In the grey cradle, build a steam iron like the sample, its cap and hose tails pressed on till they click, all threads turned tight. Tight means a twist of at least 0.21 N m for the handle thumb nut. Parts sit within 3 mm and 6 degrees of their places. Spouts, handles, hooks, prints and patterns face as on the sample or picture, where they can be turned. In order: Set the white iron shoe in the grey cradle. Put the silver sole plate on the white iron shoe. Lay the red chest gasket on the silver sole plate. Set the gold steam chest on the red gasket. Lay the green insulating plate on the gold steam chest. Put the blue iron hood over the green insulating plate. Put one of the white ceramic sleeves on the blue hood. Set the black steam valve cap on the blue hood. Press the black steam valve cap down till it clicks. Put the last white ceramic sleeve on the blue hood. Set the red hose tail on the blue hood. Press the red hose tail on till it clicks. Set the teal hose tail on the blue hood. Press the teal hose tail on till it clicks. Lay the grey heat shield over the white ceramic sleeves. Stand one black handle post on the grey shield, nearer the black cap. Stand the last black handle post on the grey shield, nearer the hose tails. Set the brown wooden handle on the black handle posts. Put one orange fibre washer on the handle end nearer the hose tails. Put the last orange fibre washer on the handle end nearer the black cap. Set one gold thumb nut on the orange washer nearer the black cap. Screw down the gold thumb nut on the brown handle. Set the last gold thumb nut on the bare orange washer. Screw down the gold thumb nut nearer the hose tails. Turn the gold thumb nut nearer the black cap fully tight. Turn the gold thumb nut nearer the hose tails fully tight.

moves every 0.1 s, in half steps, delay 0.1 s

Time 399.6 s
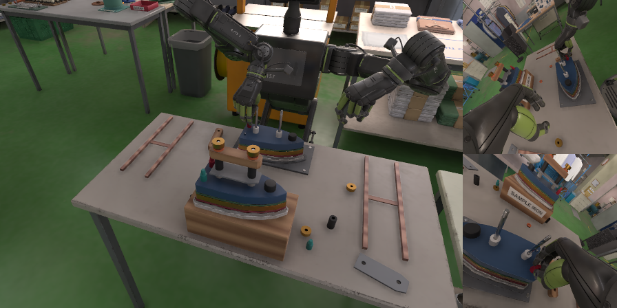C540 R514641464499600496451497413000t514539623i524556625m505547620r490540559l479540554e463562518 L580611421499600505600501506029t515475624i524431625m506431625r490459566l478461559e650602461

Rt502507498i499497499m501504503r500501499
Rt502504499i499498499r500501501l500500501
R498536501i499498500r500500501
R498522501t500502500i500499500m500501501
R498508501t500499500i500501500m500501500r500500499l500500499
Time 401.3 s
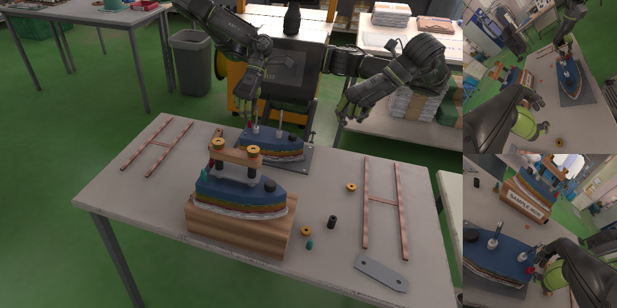C540 R514634464500600499451499413015t515532624i524562626m507561625r491540566l479538558e462560521 L580611420499600505600501506029t515475624i524431625m506431625r490459566l478461559e650602461

R473464509500478500500e458502543
R461470513499472498500
R456476516499466498500
R454480516499464498500
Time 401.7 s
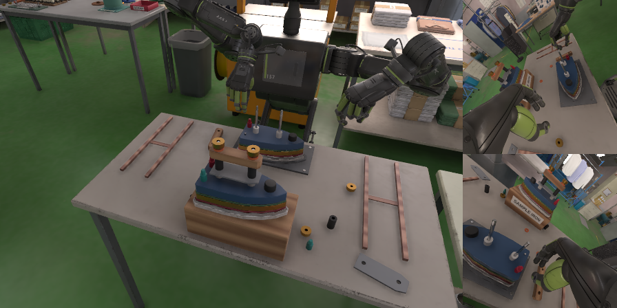C540 R508627466500600499467499406015t515532624i524562626m506562625r491540566l479539559e454561530 L580611420499600505600501506029t515475624i524431625m506431625r490459566l478461559e650602461

R455482515499464498500
R455482515502464499500
R455482515502464499500
R455480515501464497500
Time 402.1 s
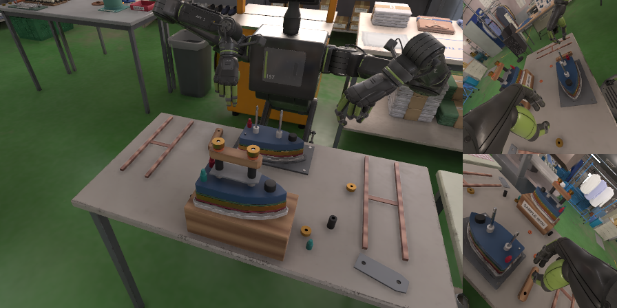C540 R498623469501600499493499400015t515532624i524562626m506562625r491540566l479539559e440571541 L580611420499600505600501506029t515475624i524431625m506431625r490459566l478461559e650602461

R456480516499464498500e466540550
R455480515500464500500
R455480515500464500500
R455480515500464500500
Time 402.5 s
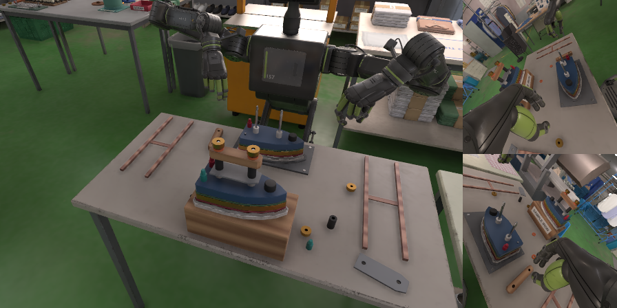C540 R488619472502600500520499402015t515532624i524562626m506562625r491540566l479539559e432580552 L580611420499600505600501506029t515475624i524431625m506431625r490459566l478461559e650602461

R455480515500462500500
R455482515502462499500
R455480515502464499500
R456480516500464500500
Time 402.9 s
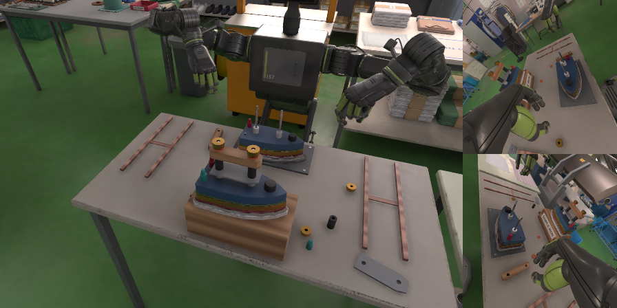C540 R478616475503600501545500411015t515532624i524562626m506562625r491540566l479539559e428587557 L580611420499600505600501506029t515475624i524431625m506431625r490459566l478461559e650602461

R458480515499464498500
R461482513499468498500e499502503
R468486509500472500500e499502498
R477488509500480500500e500500496
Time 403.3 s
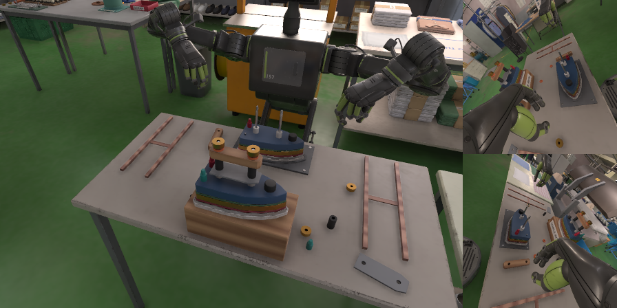C540 R469612477503600502566499425015t515532624i524562626m506562625r491540566l479539559e427591559 L579611420499600505600501506029t515475624i524431625m506431625r490459566l478461559e650602461

R485492506502486499500
R493494504
hold
hold
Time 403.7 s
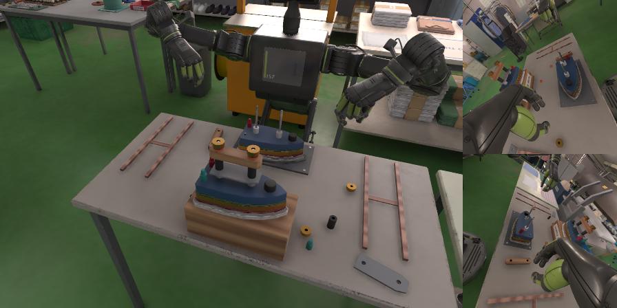C540 R466611478504600503572499431015t515532624i524562626m506562625r491540566l479539559e427591558 L579611420499600505600501506029t515475624i524431625m506431625r490459566l478461559e650602461

hold
hold
R503498501
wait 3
B504503500
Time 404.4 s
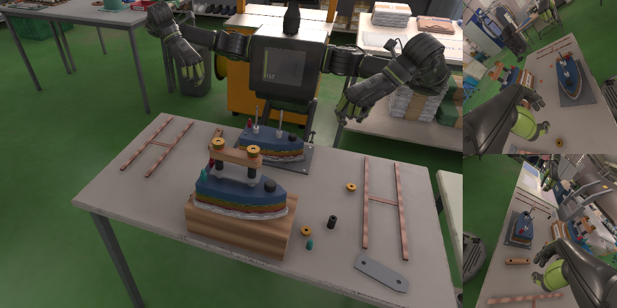C540 R467611478503600503572499431015t515532624i524562626m506562625r491540566l479539559e427591558 L580611420499600505600501506029t515475624i524431625m506431625r490459566l478461559e650602461

B513510500
B525519500
B533526500
R505502488 B533526500
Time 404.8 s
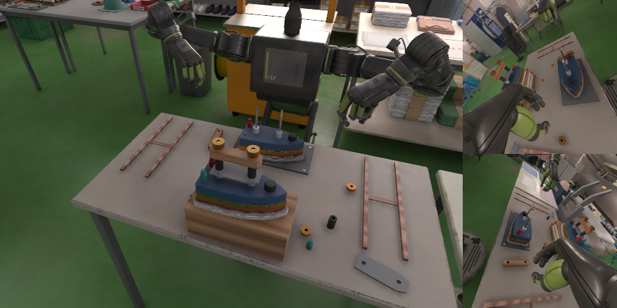C540 R468610474504600502572499431015t515532624i524562626m506562625r491540566l479539559e429591552 L581610415499600504600501506029t515475624i524431625m506431625r490459566l478461559e652602455

B525520500
B512509500
hold
hold
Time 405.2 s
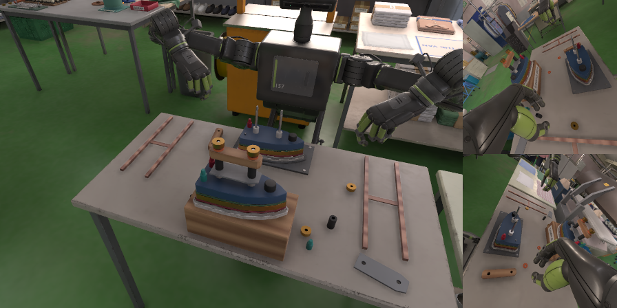C540 R474611457503600504572500431015t515532624i524562626m506562625r491540566l479539559e433591539 L587613398499600506600501506029t515475624i524431625m506431625r490459566l478461559e657602442

hold
hold
hold
hold
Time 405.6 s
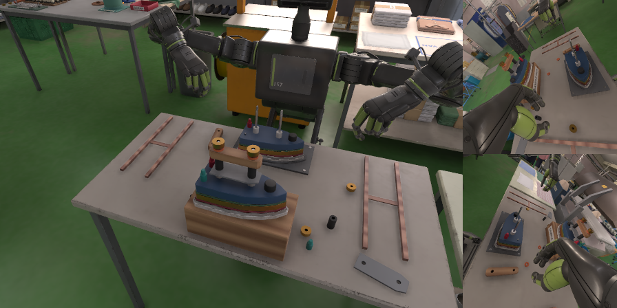C540 R472611460504600502572499431015t515532624i524562626m506562625r491540566l479539559e433591539 L585611402499600505600501506029t515475624i524431625m506431625r490459566l478461559e656602442

hold
hold
L492506493500496500500t500503500i500497500m500497500
L483516480500490500500
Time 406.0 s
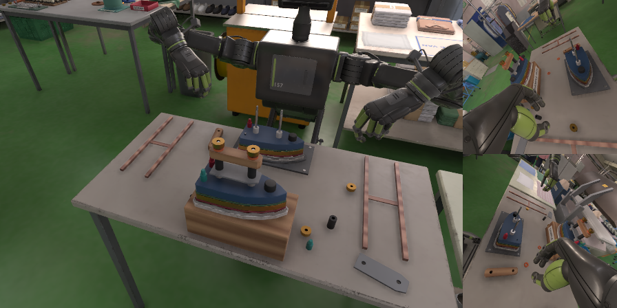C540 R473611459503600503572499431015t515532624i524562626m506562625r491540566l479539559e433591539 L586611401499600505600501506029t515475624i524431625m506431625r490459566l478461559e656602442

L471530466499484498500
L459538454497478499500
L452548445497472499500
L445554437496468500500
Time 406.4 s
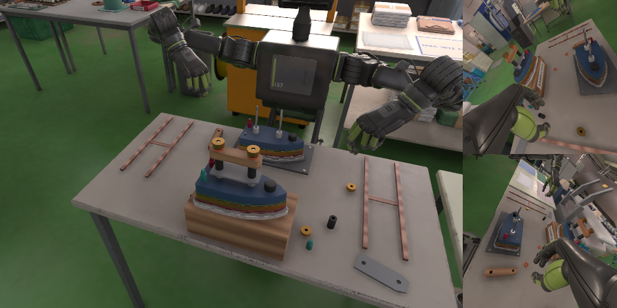C540 R473611459503600503572499431015t515532624i524562626m506562625r491540566l479539559e433591539 L580618394499600505598500517035t515478624i524428625m506428625r490459566l478461559e653603439

L441558435496466500500
L441558435497466499500e456508480
L443558434497468499500e447506477
L443554434496468500500e443508478
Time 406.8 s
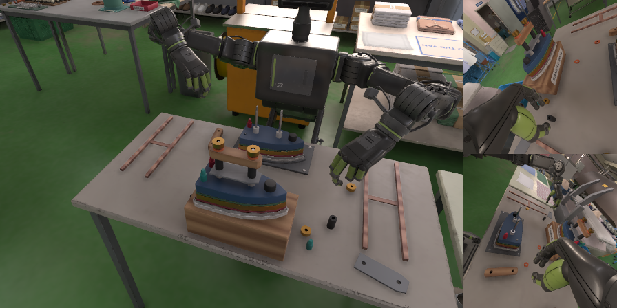C540 R473611459503600503572499431015t515532624i524562626m506562625r491540566l479539559e433591539 L567630380499600503591500541035t515478624i524428625m506428625r490459566l478461559e643606434

L440556433496466500500
L443556434496466498500
L449552440496470498500
L456544449496474500500
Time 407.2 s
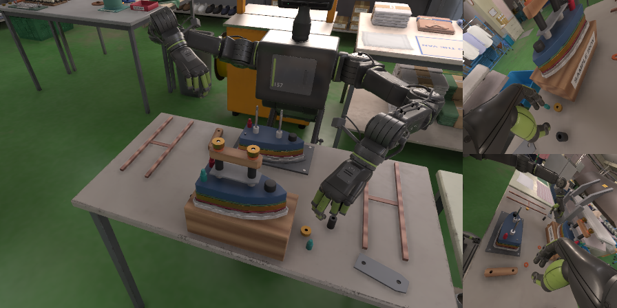C540 R473611459503600503572499431015t515532624i524562626m506562625r491540566l479539559e433591539 L555643365500600501579499561035t515478624i524428625m506428625r490459566l478461559e629608430

L470530464496482500500
L481516479497488499500
L491506489
L498502497
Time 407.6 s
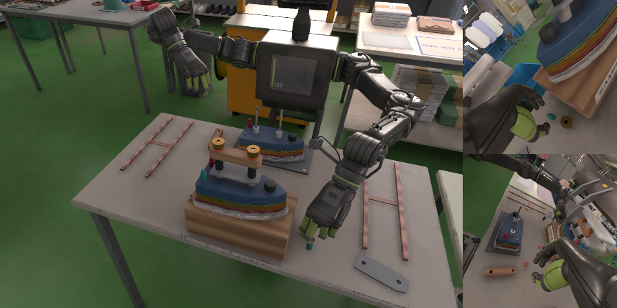C540 R472611459504600503572499431015t515532624i524562626m506562625r491540566l479539559e433591539 L547650357500600500569500572035t515478624i524428625m506428625r490459566l478461559e618610428

L500500500
L503498501500498500500
L503498501
hold
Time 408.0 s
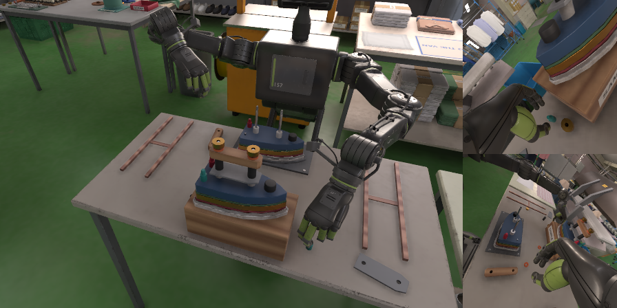C540 R473611459504600503572499431015t515532624i524562626m506562625r491540566l479539559e433591539 L546651356500600500569500573035t515478624i524428625m506428625r490459566l478461559e616610428

hold
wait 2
L505498501
hold
hold
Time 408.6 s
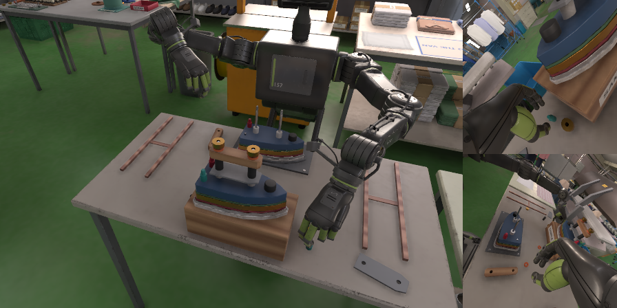C540 R472611459504600503572499431015t515532624i524562626m506562625r491540566l479539559e433591539 L547651356500600500568500573035t515478624i524428625m506428625r490459566l478461559e616610428

hold
L501512502i500499500
L501526502499502503500t500495500i500502500m500502500r500500499l501500500
L503536501t500498500r500501500
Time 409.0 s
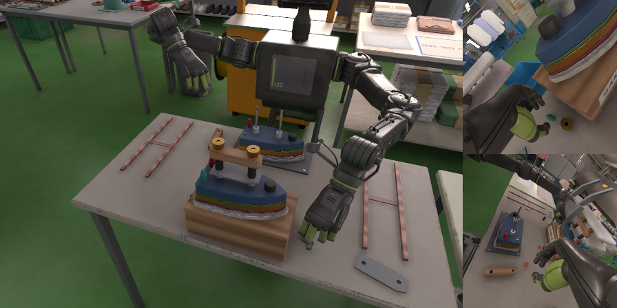C540 R473611459504600503572499431015t515532624i524562626m506562625r491540566l479539559e433591539 L547653356500600500568500573035t515478624i524428625m506428625r490459566l478461559e617611428

L503538501t500494499m500503499r500500499
L501534502t500501500i500499500m501500500r500500501
L501524502i500501500m500500501r500500501
L501514502m500499501r500500501e500498500
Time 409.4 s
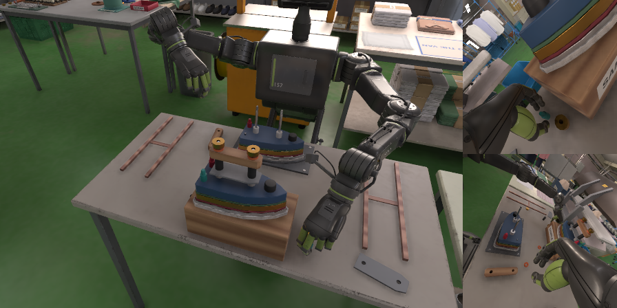C540 R473611459504600503572499431015t515532624i524562626m506562625r491540566l479539559e433591539 L547661356499600500569501572029t515475624i524429625m507431625r490460566l479461559e618615428

L503506501i500501500e496496498
L503498501r500500499
hold
hold
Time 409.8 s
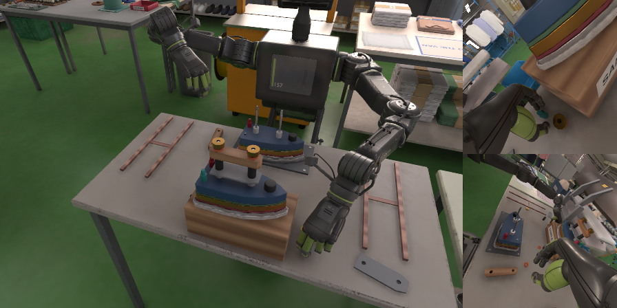C540 R473611459504600503572499431015t515532624i524562626m506562625r491540566l479539559e433591539 L547663356499600499569501572031t515476624i524431625m506430626r490460566l479461559e618616428

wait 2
Lt500496500i500504500m500506499
hold
Lt500496500i500504500m500505500
Lt500496500i500504500m500504500
